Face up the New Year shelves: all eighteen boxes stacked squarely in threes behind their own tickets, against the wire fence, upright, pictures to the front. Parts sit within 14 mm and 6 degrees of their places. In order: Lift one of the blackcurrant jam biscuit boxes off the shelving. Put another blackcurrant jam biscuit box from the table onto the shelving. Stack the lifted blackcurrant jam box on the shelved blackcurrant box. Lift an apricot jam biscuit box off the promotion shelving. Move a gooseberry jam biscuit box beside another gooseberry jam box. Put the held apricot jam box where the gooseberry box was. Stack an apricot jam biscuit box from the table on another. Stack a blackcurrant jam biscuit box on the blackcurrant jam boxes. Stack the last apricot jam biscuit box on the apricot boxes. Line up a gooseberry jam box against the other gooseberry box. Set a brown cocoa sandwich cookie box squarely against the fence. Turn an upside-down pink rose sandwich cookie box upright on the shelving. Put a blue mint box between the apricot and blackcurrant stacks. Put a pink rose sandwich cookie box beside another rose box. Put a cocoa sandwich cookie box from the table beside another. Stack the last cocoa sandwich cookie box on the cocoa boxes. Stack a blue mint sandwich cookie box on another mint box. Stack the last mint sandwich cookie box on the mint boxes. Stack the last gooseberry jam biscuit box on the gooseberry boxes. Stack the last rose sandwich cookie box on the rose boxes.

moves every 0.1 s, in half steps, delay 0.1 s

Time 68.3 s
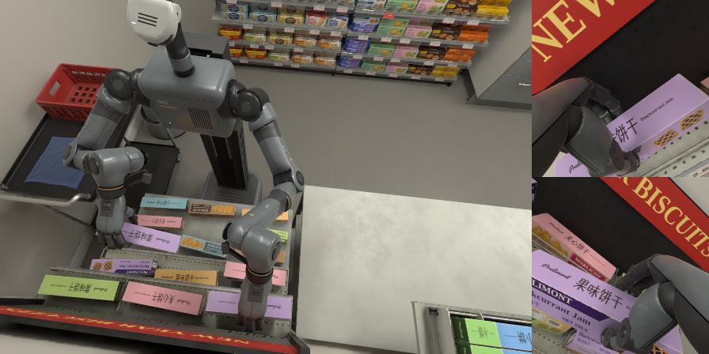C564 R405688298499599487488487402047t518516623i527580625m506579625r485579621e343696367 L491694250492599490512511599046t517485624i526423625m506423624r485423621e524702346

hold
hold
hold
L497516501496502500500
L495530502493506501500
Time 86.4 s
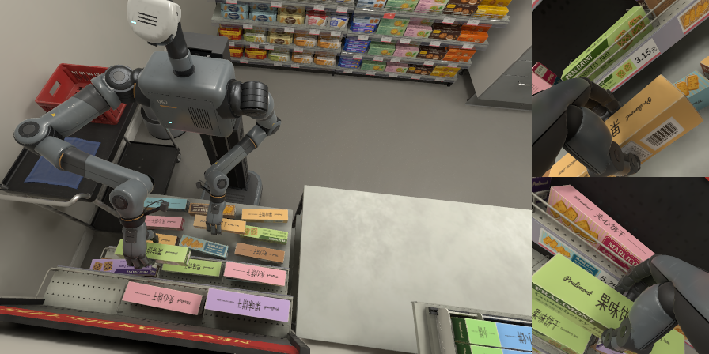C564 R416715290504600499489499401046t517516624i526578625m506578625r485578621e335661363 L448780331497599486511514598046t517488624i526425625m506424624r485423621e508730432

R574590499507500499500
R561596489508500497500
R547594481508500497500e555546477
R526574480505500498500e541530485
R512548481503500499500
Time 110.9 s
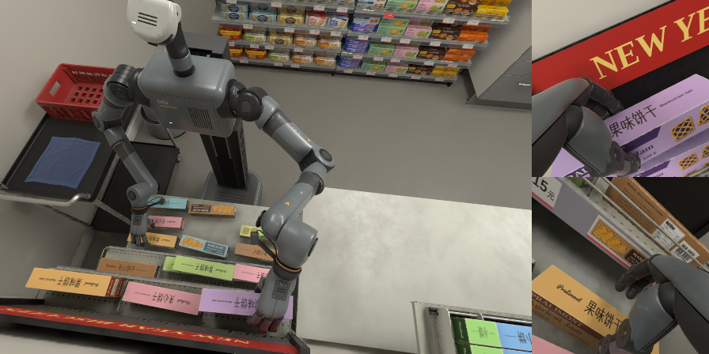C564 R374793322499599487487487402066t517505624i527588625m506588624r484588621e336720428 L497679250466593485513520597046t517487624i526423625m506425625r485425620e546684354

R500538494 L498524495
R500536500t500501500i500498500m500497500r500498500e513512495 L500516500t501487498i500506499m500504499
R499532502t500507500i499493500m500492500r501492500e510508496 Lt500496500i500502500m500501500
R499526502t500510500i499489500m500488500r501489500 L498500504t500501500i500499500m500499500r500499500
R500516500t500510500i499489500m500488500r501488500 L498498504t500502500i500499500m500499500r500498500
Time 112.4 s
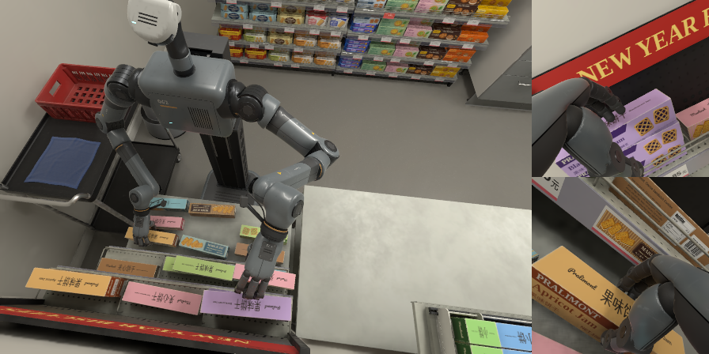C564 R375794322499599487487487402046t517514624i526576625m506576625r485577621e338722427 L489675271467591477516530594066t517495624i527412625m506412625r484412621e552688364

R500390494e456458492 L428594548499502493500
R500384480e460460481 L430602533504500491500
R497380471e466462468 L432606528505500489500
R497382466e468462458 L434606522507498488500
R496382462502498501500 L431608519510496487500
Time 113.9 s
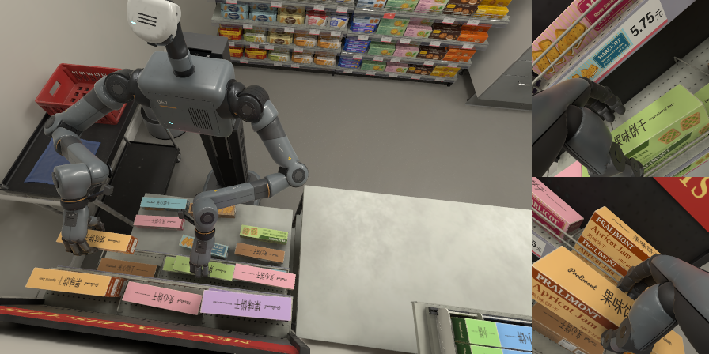C564 R371702296498599488489488401046t517514624i526576625m506576625r485577621e321692394 L447740287497600493517507598066t517495624i527412625m506412625r484412621e530713360

R494394441
R492406432
R492430416
R491454407497500501500
R494478422
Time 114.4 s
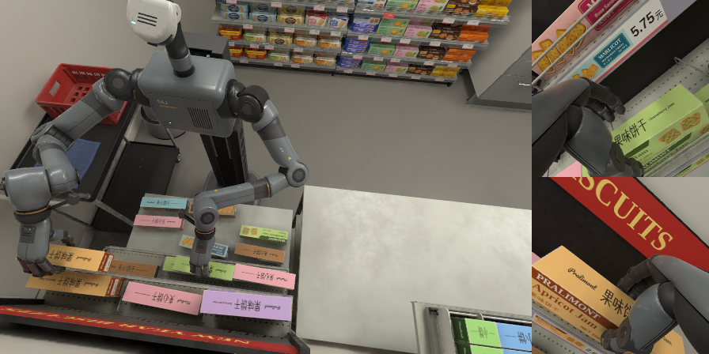C564 R370678277499599488489488401046t517514624i526576625m506576625r485577621e328680375 L446740287497600493517507598066t517495624i527412625m506412625r484412621e530713360

R494494448497502501500
R496500474
hold
hold
hold
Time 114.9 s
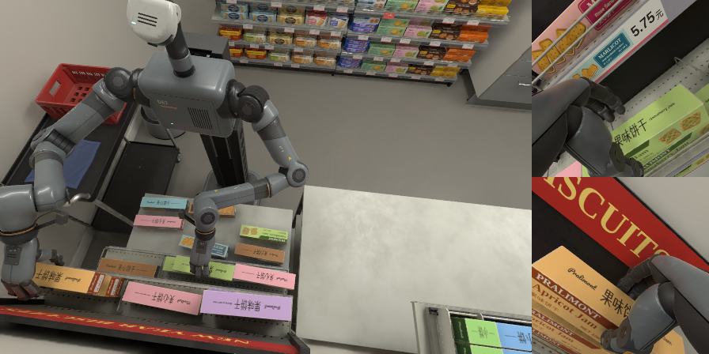C564 R369676267498599487488487402046t517514624i526576625m506576625r485577621e333676367 L447740287497600493517507598066t517495624i527412625m506412625r484412621e530713360

R500510496500498500500t500516498m500494499r500498499 L498514484
R500522489502496501500 L495528470
R499530487 L494540472
R499528491 L497546481t500498500i500503500m500503500r500502500
R500522496 L499544491500500500500t500492500i499508500m500508500r501508500
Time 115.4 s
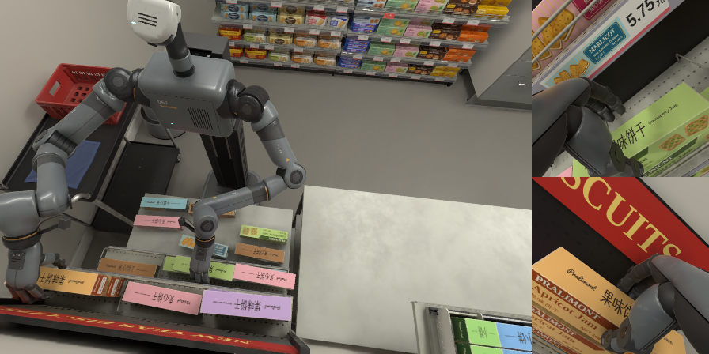C564 R368681265498599488490488401046t516514624i526576625m506576625r485577621e334677367 L446746282497600494517507598066t517495624i527412625m506412625r484412621e527713359

R500514500t500512499i500494499m500496499r500499500 L503534499t500489500i499512500m500512500r501511500
R501506503502500501500t500504500i500498500m500499500 L501520503t500489500i499512500m500512500r501511500
R501500503t500499500i500501500m500501500r500501500 Lt500490500i500505500m500505500r500505500
R501498503t500499500i500501500m500501500r500501500 L500502500t500498500i500501500m500500499r500501499
R500496504498500499500t500499500i500502500m500502500r500502500 Lt500492499i500503499m500500499r500502499
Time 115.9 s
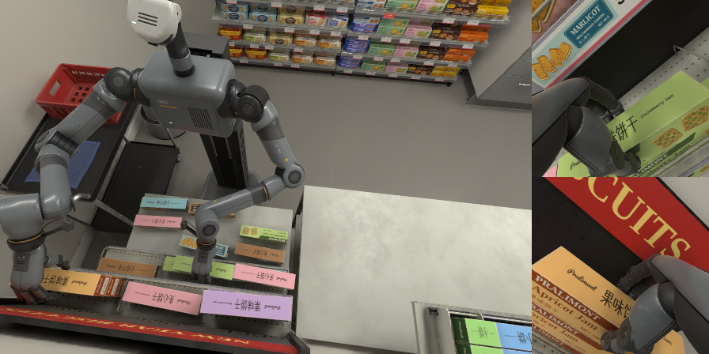C564 R369683265498599489490488401049t516512624i526577625m506577625r485578621e334679367 L446752281497600494517507598048t517487624i526423625m506423625r485422622e526715360

R500486504493500501500t500498500i500502500m500502500r500503500 Lt501486498i500506499m500503499
R500474506488500502500t500495500i501507500m500507500r499506500e487492510 L500498500t501485498i500507499r500501500
R503464514486500503500t501492500i501510500m500509500r499509500 L497484503t501483498i499509499m500506499r500502500
R504460521486500503500t501495500i501508500m500508500 L487468505i499510499m500507499
R503466525488498502500t501498500 L459464515498496499500e472498478
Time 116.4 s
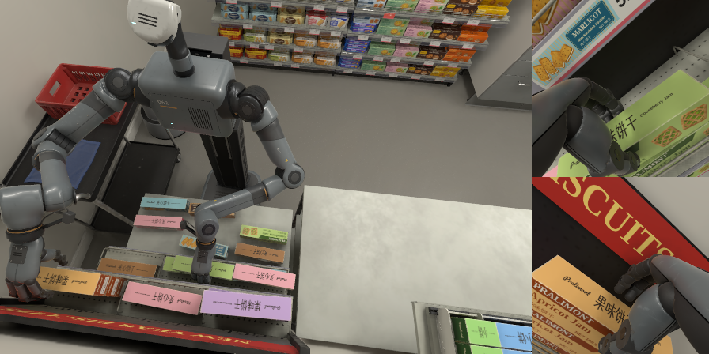C564 R369677267496598480491480403064t516505624i527586625m506585625r484586621e331678369 L445751282497600494517507598046t517485624i526423625m506423624r485422621e526715360

R502476522494500500500t500501500 L434474522499492497500e451506473
R499490513498500499500 L435484521500492500500e448510478
L453494513
L476500505
R504498500 L493500501500500500500
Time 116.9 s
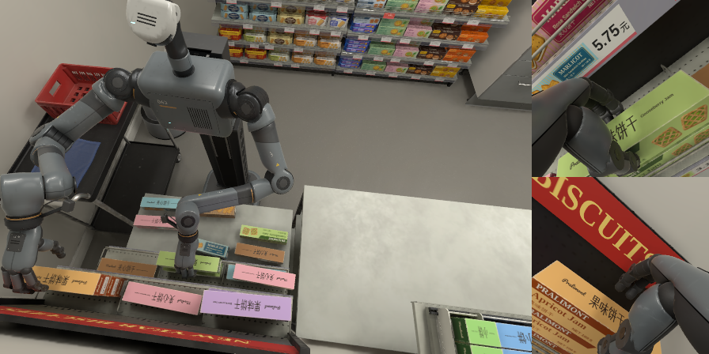C564 R369674270496597476491476403066t517505624i527588625m506588625r484588621e329678372 L431746286498600493512507599045t517486624i526424625m506423625r485423621e517717355

hold
hold
L502508496
L501520492503500499500
L502524490
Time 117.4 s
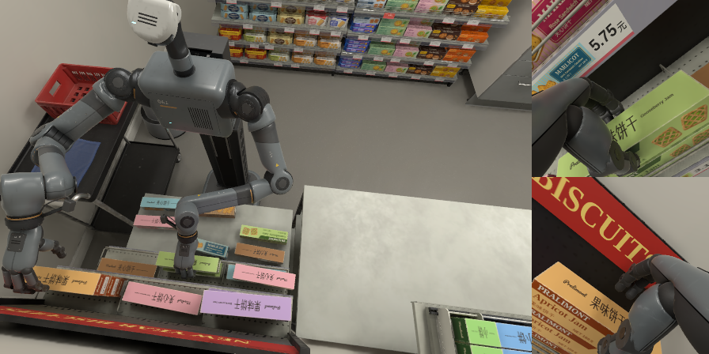C564 R369673271496597476491476403066t517505624i527588625m506588625r484588621e329678372 L432747286498600494512507599045t517486624i526424625m506423625r485423621e516717355

L500522494
L502520496
L500514500t501487498i500507499m500504499
Lt500496500i500502500m500501500r500501500
L499498502t500501500i500499500m500499500r500499500
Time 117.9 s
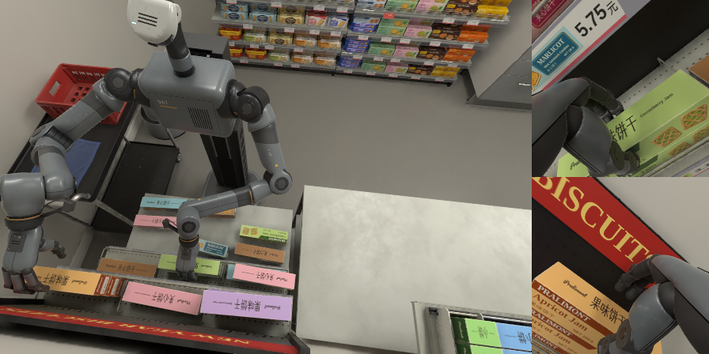C564 R369673270496597476491476403066t517505624i527588625m506588625r484588621e329678372 L432752284498600494512506599046t517486624i526424625m506423624r485423621e515718355

L501498503t500501500m500499500r500498500
L500494504t500501500i500498500m500498500r500497500
L501480503t500502500i500498500m500498500r500497500
L500464504t500505500i501494500m500494500r500495500
L500450520t500508500i501491500m500491500r499492500
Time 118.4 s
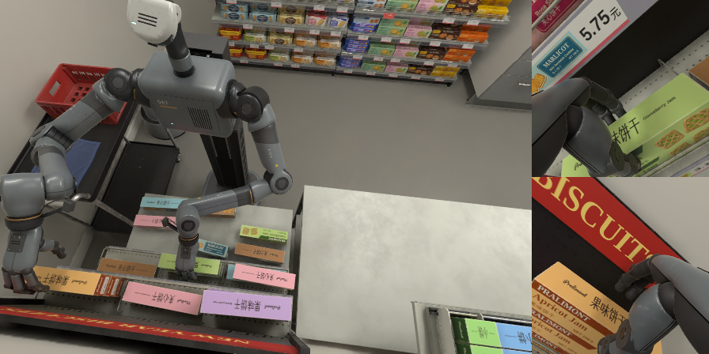C564 R369673270496597476491476403066t517505624i527588625m506588625r484588621e329678372 L432750285498600494512506599052t517489624i526421625m506420625r484419621e515717355

L492446536501500503500t500501500i500497500m500497500r500498500e504494495
L453460535503502508500t500501500i500498500m500498500r500498500e477500488
L410482523504502512500t500499500e442506482
L386498513503502514500m500499500e421508482
L380506506503500514500t500499500r500499500e416504484
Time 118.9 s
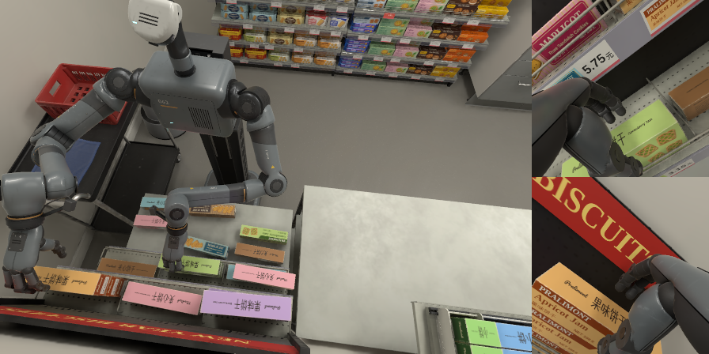C564 R370673271496597476491476403066t517505624i527588625m506588625r484588621e329678372 L419740292491600496513505599062t517493624i527415625m506415625r484415621e510717353

L384518502503500514500e417500487
L389530497503502514500
L401542489505500515500
L411550485507500514500e442480484
L435546484506500511500e460478481
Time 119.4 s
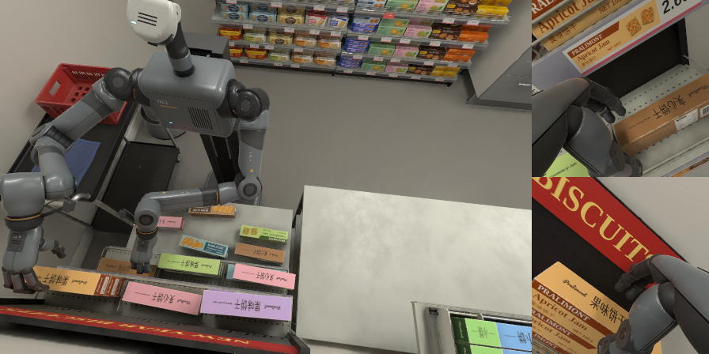C564 R369673271496597476491476403066t517505624i527588625m506588625r484588621e329678372 L389747291479598501513502599061t517493624i527415625m506414625r484414621e487717350

L460534487503498508500e473488493
L483518495502498505500
L496504498
hold
hold
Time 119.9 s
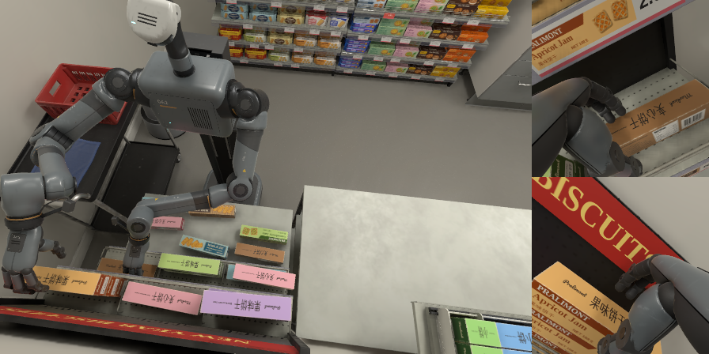C564 R369673270496597476491476403066t517505624i527588625m506588625r484588621e329678372 L381753290475597504512500599061t517493624i527415625m506414625r484414621e480714348

hold
hold
L497506486
L496512472
L497520466499502502500
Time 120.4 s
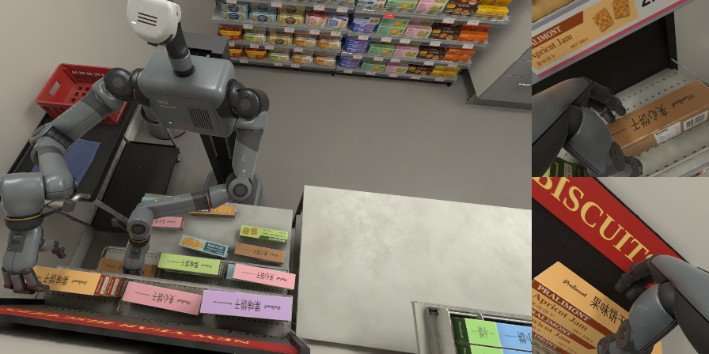C564 R369673271496597476491476403066t517505624i527588625m506588625r484588621e329678372 L380754288475597503512500599061t517493624i527415625m506414625r484414621e480714347

L497528466
L497534477502500501500
L499534493t500499500i500502500m500503500r500503500
L500532500t500493500i499508500m500508500r501508500
L500526500t500489500i499511500m500512500r501512500
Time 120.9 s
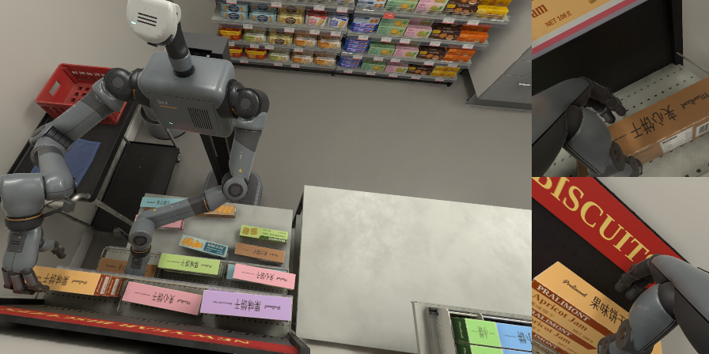C564 R369673270496597476491476403066t517505624i527588625m506588625r484588621e329678372 L380763282474596504513499599060t517492624i527416625m506416625r484415621e476712347

L502516501t500489500i499511500m500511500r501511500
L502506501t500501500i500501500m500501500r500505500
L502504501500500500500t500495499i500502499m500500499r500501500
L501500503t501488498i500504499m500501499r500501500
L501484507494500504500t501483498i499507499m500503499
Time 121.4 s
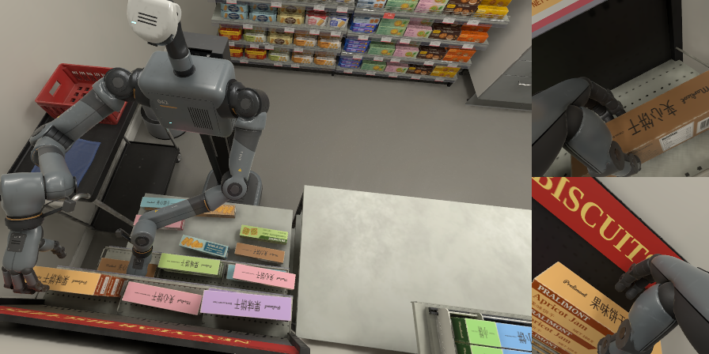C564 R369673270496597476491476403066t517505624i527588625m506588625r484588621e329678372 L380765282474596504513499599048t517488624i526423625m506423625r485424621e475713348

L502464512489500511500r500502499
L505442519488502514500t501483498i499511499m500506499r500503499e543512501
L506428526491504516500m500507499e544508499
L502436531514512514500t500484498r500502500e534498492
R503500503t500497500i500503500m500504500r500504500 L499450534538520512500m500505499e520484482
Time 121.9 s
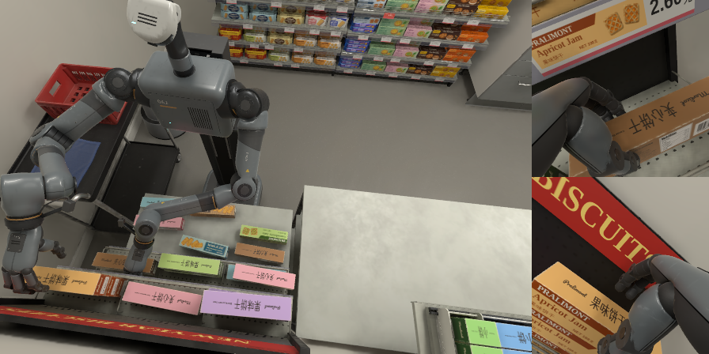C564 R369673270496597476491476403066t517505624i527588625m506588625r484588621e329678372 L380752287464593499515507599045t517485624i526424625m506424624r485424621e484716349

R510502517500492500500t500495500i500505500m500505500r500505500 L497460533551528508500e509474473
R521504537500480500500 L500462530552532506500e502468470
R540508565500466500500 L510456532551538508500
R557514587502456501500 L522448535546542509500
R563528593504452500500 L539444542538548512500
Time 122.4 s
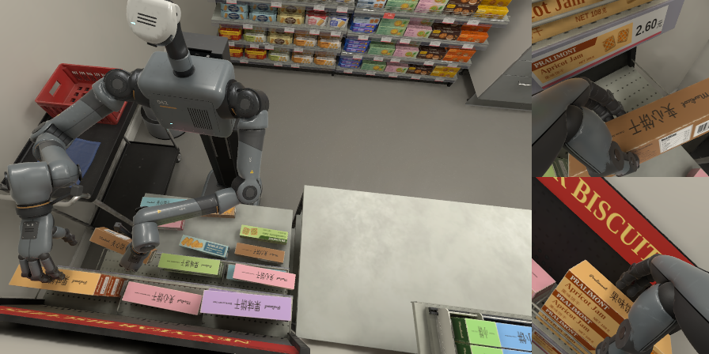C564 R376675280501597476509476403076t517501624i528593625m506593625r483593621e326680377 L382741297464580548542468585045t516486624i526424625m506424624r485423621e487710343

R564544590507450499500 L553448548531554515500
R565558583509448499500 L571470553518558514500
R565568579509448499500 L580496557506560516500
R563572576509448499500 L581530555493558512500
R562576574509448499500 L578558548483558510500t502483497i499509498
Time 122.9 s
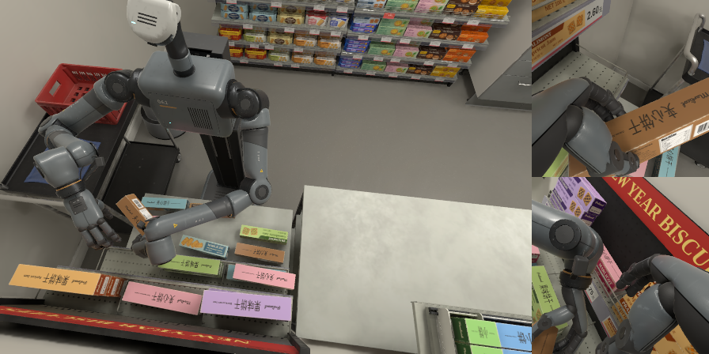C564 R393689304511598484552481417076t517501624i528593625m506593625r483593621e321688390 L399734311487568572580464548045t516486624i526424625m506424624r485423621e495708341

R563578572510450498500 L578574537475558507500
R562580569510450498500 L578572526474556506500
R564584566511450500500 L585556520474556504500
R564582559511452500500 L588536517477552503500
R567584556509452499500 L575516512481542503500
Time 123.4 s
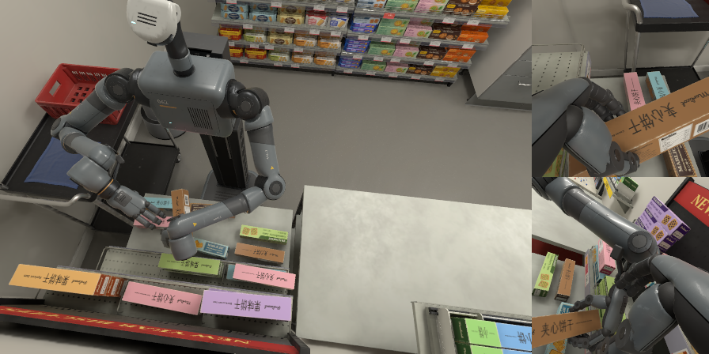C564 R410710323516599498584486448076t517501624i528593625m506593625r483593621e323696396 L422751319516584552597477508045t516485623i526424625m506424624r485423621e508712347

R570586551509454499500 L553504509488530502500
R570588540511454500500 L526500504496516500500
R566584530511458500500
R551566517509468499500
R533542509504480500500
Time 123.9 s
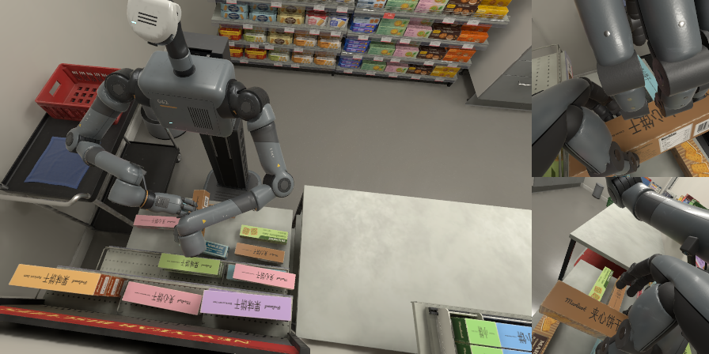C564 R428733335513598514598489486076t517501624i528593625m506593625r483593621e332705389 L432753320523588542597478492045t517485623i526424625m506424624r485423621e515711348

R517520507502490501500 L499498502
hold
hold
hold
hold
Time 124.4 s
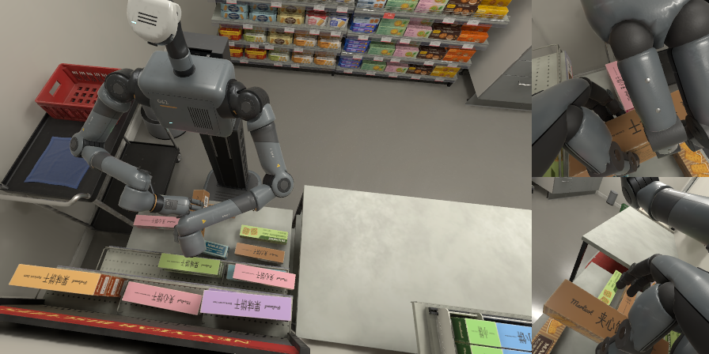C564 R431737336512598516599489492076t517501624i528593625m506593625r483593621e335707385 L431753320524588542597478492045t517485623i526424625m506424624r485423621e515711348

hold
R507518503499500497500
R513538505497502497500
R512548507
R510548508t500502500i500498500m500497500r500497500 Lt503484498
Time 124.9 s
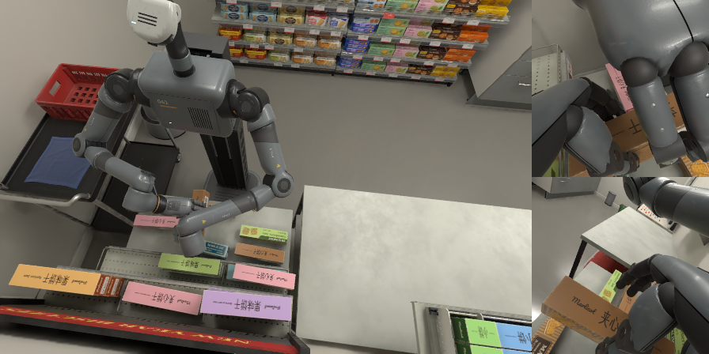C564 R433742336514598515599487491076t517501624i528593625m506593625r483593621e336709387 L432753320524588542597478492045t517485623i526424625m506424624r485423621e515711348

R508544508t500507500i499493500m500492500r501491500
R507536505t500511500i499489500m500488500r501488500
R503520503t500511500i499489500m500488500r501488500
Rt500510500i499489500m500488500r501488500
R500500500t500510500i499489500m500495500r500495500
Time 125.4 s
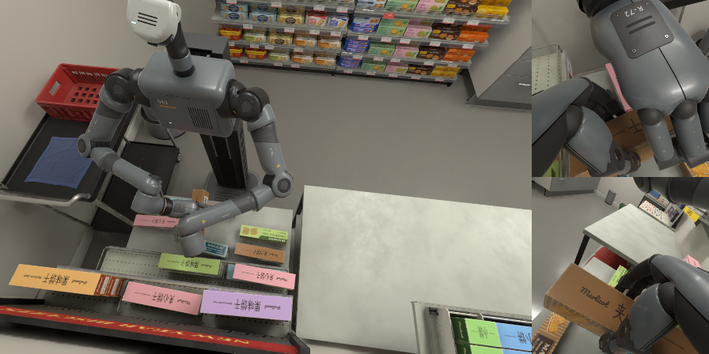C564 R435751338514598515599487491053t517511624i527581625m506580625r484580621e338712389 L432753320523588542597478492045t518486624i526424625m506424624r485424621e515711348

Rt500497500i500495500m500499500r500501500 Lt500488499i500507499m500504500
Rt500499500i500499500m500499500r500499500 L502502501t500496500i500503500m500501500r500501500
Rt501505499i500497499m500497499 Lt500501500i500499500m500499500r500499500
Rt501514499i500494499m500495499 L502500501t500501500i500499500m500499500r500498500
Rt501517498i499492499m500494499r500498500 L503496499t500502500i500499500m500498500r500497500
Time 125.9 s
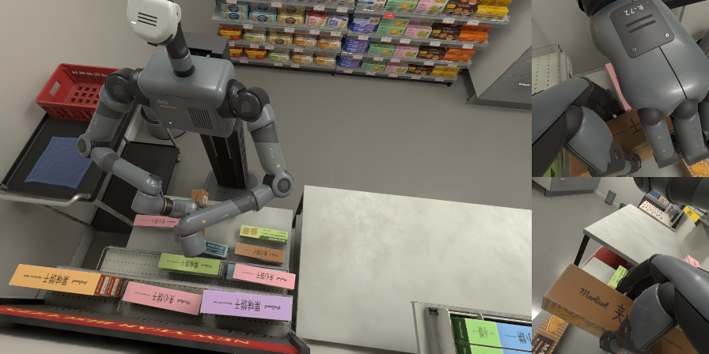C564 R435751338514598515599487491049t517512624i526576625m506577625r485578621e338712389 L432753320523588542597478492048t518487624i526422625m506422625r485423621e515711348

Rr500497499 L503494499t500502500i500498500m500498500r500497500
Rt501517497i499490498m500492498 L502492496t500505500i501494500m500494500r499493500
Rt501516498 L498478490t499509500i501488500m500488500r499489500
L492460482498498499500
Rr500498500 L494444472494490498500t499505500i501494500m500494500
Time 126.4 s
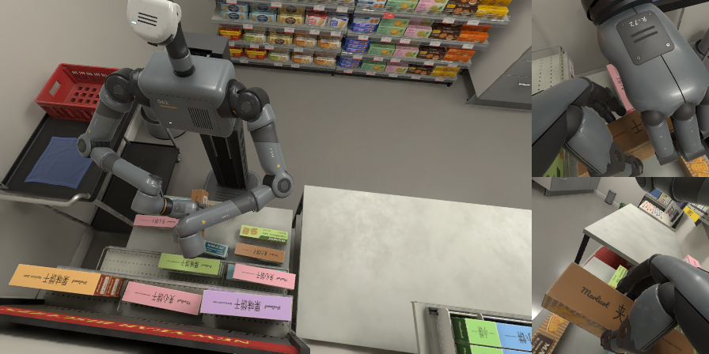C564 R435751338514598515599488491046t517513624i526575625m506576625r485577621e338712389 L432749318523588542597478492065t517494624i527412625m506413625r484413621e515710348

R496498500500502500500 L510440465489480495500t500501500i500500499
R481494499499512502500 L543458464479464493500
R464490494500526506500 L577482467472452490500i500501500
R439486490500542511500 L600494468470446490500
R419480481501554513500 L612494465470446490500
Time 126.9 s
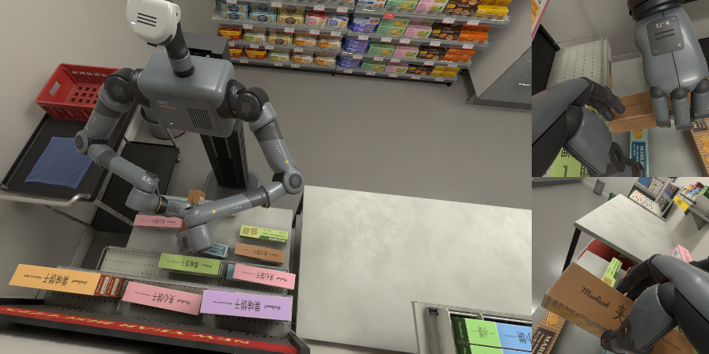C564 R429750336513598513597491478046t516513624i526574625m506576625r485577621e335711393 L442739309518593533593473525070t517496624i527410625m506410625r484410621e524706349

R408482472503560514500 L616496462470446490500
R404486460503560514500 L615498459472448490500
R405490447501562513500 L619502454472448490500
R408492440501560513500e493498521 L619502454472450488500
R409498434503562514500 L618504456472450488500
